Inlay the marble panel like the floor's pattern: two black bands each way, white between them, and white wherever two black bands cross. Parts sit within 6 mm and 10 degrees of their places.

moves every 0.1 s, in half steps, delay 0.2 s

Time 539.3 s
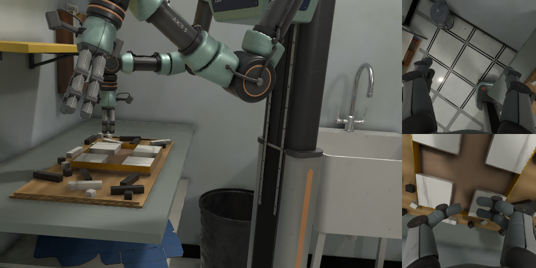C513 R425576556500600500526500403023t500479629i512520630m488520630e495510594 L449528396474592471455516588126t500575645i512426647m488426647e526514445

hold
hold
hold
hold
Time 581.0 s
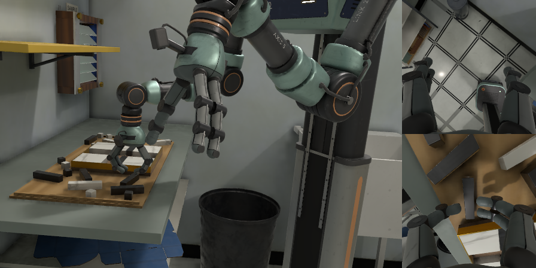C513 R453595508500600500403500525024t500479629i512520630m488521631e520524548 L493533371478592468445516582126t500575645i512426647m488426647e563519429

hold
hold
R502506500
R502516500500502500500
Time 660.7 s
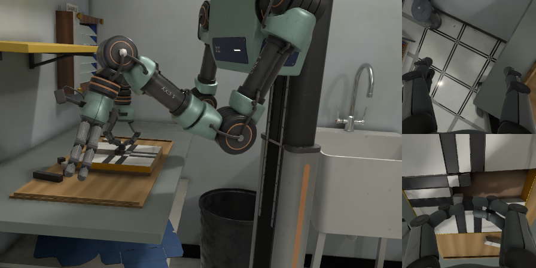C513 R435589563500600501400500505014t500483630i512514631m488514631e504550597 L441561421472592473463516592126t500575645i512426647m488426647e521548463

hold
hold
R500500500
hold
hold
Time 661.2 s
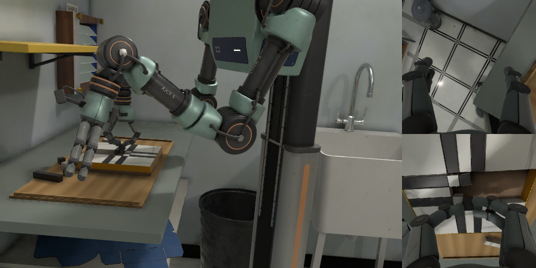C513 R435589563500600500400500505014t500483630i512514631m488514631e504550597 L441561421472592473463516592126t500575645i512426647m488426647e521548463

hold
R502502500t500506497i500494497m500495497
R502506500i500495497
R502512500t500505497m500496497
R502518500
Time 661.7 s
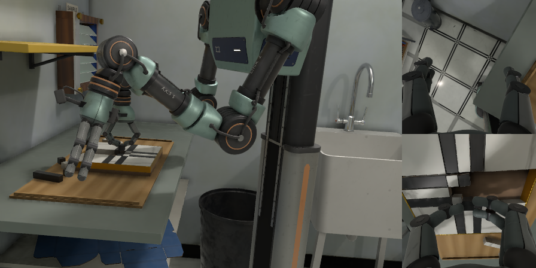C513 R434590564500600500400500504014t500483630i512514631m488514631e504550597 L441561421472592473463516592126t500575645i512426647m488426647e521548463

R506518503i500496498m500496498
R508516503
R508510505
R506504503t500504498i500497499m500497499
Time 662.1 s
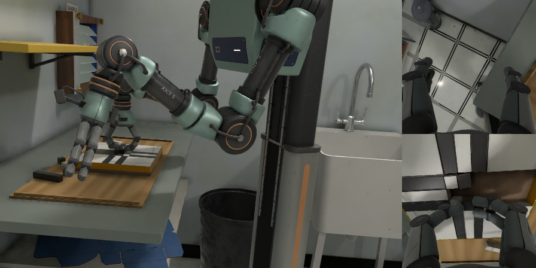C513 R435593564500600500400500505014t500482630i512513631m488513631e505551597 L441561421472592473463516592126t500575645i512426647m488426647e521548463

Rt500501499i500499499m500499499
Rt500499500i500501500m500501500
Rt500497500i500502500m500502500
Rt500496500i500504500m500504500
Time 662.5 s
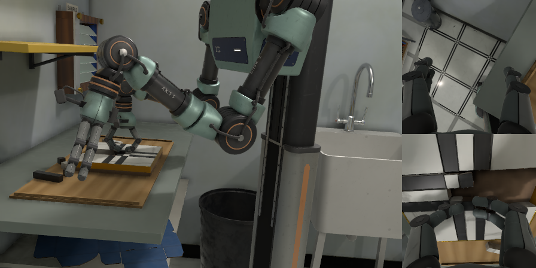C513 R435595564500600500400500505014t500482630i512514631m488514631e506550598 L441561421472592473463516592126t500575645i512426647m488426647e521548463

Rt500495500i500505500m500505500
Rt500496500i500505500m500505500
hold
hold
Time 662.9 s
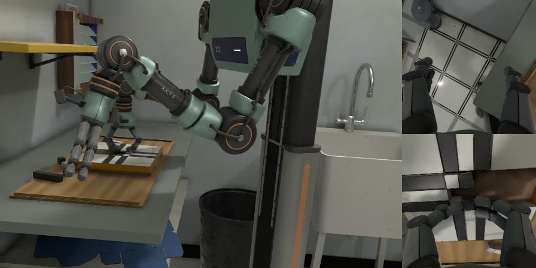C513 R435595564500600500400500505022t500478630i512518631m488517631e506550598 L441561421472592473463516592126t500575645i512426647m488426647e521548463

Rt500501500
Rt500501500
R499492506i500500499
R492484515t500501500
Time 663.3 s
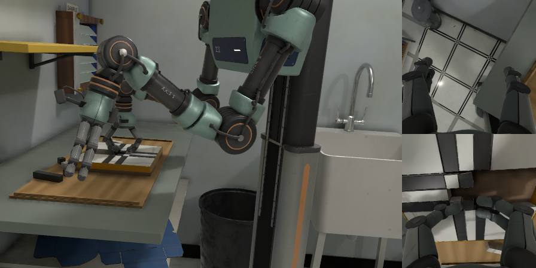C513 R435595564500600500400500505025t500477629i512520631m488520631e506550598 L441561421472592473463516592126t500575645i512426647m488426647e521548463

R474478533t500501500
R458478554t500501500
R446486570
R436494581498502500500
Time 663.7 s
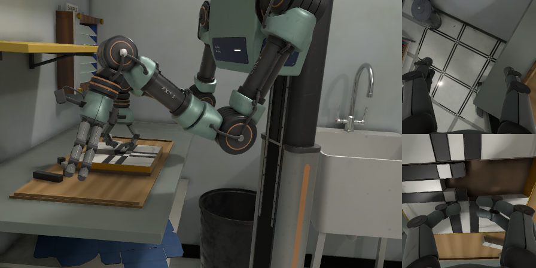C513 R431591569500600501400500504024t500478629i512520630m488520631e503548603 L441561421472592473463516592126t500575645i512426647m488426647e521548463

R434498583
R434496585
R436496583
R436498583502502502500
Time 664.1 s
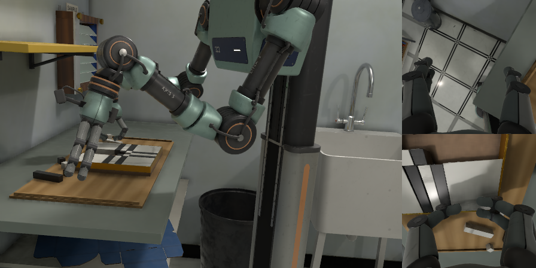C513 R417591587500600500400500505024t500479629i512520630m488520631e491538618 L441561422472592473464516592126t500575645i512426647m488426647e521548463

R434498583
R434500583500502500500
R441508576
R446516572
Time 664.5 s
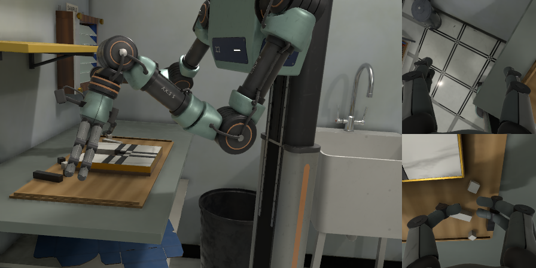C513 R402591605500600500400500506024t500479629i512520630m488520631e481530623 L441561422472592473463516592126t500575645i512426647m488426647e521548463

R462518550
R477516530
R492510513
hold
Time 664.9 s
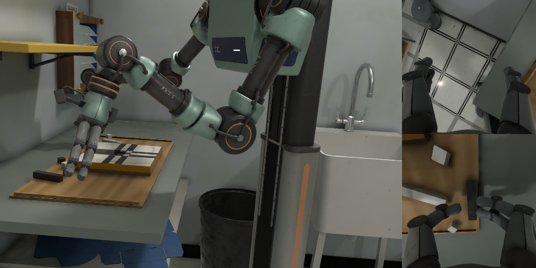C513 R392594618501600499400501507024t500479629i512520630m488520631e471527619 L441561422472592473464516592126t500575645i512426647m488426647e521548463

R504498498
R502496498
R502498498
R502506498
R502514498502502500500
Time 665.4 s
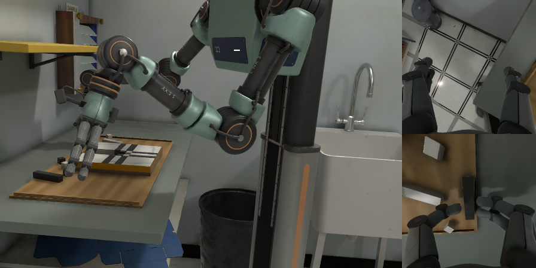C513 R391595620500600500400500507024t500479629i512520630m488520631e470527618 L441561422472592473463516592126t500575645i512426647m488426647e521548463

R502514498
R502512498
hold
hold
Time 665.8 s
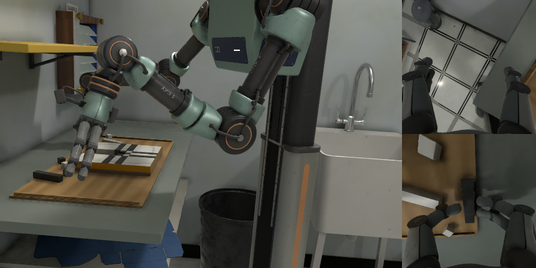C513 R391598620500600500400500508024t500479629i512520630m488520631e469528616 L441561422472592473463516592126t500575645i512426647m488426647e521548463

hold
Rt500505500i500495500m500495500
hold
Rm500495500
Rt500503500i500495500m500495500
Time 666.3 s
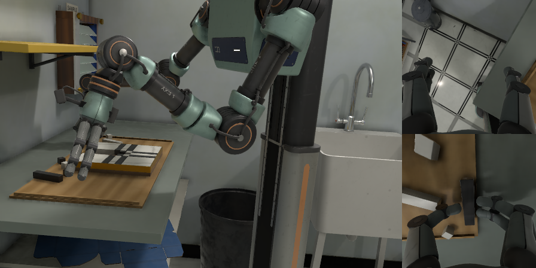C513 R391599620500600500400500508022t500480629i512519630m488519631e469528616 L441561422472592473463516592126t500575645i512426647m488426647e521548463

Rt500498500i500495500m500499500
Rt500500499i500499500m500498499
Rt500502498i500499499m500497498
Rt500505498i500499498m500496498
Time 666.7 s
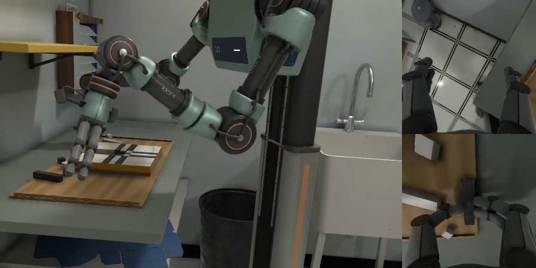C513 R391599620500600500400500508015t500482630i512514631m488515631e469528616 L441561422472592473463516592126t500575645i512426647m488426647e521548463

R502492498i500498499m500497499
R502480498
R504464498500496502500
R505450494500488502500t500505498i500496499m500495498
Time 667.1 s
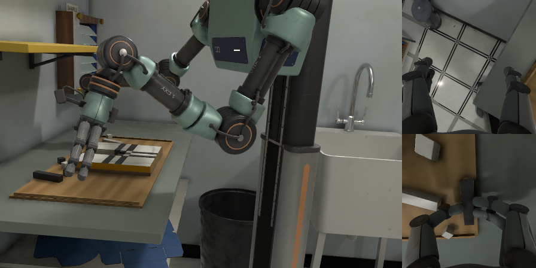C513 R391599620500600500400500508014t500483629i512514630m488514631e469528616 L441561422472592473463516592126t500575645i512426647m488426647e521548463

R507446491500478500500i500496498
R510452483500468500500
R513466475500464500500t500507496i500495497m500494497
R516482468500462500500
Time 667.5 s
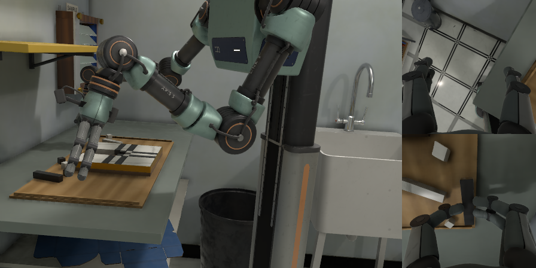C513 R391590619500600500400500499014t500483630i512514631m488514631e471526620 L441561422472592473463516592126t500575645i512426647m488426647e521548463

R518492462500462500500
R523496454500462498500t500509495i500494497m500493496
R526498447500462498500
R529498439498462500500
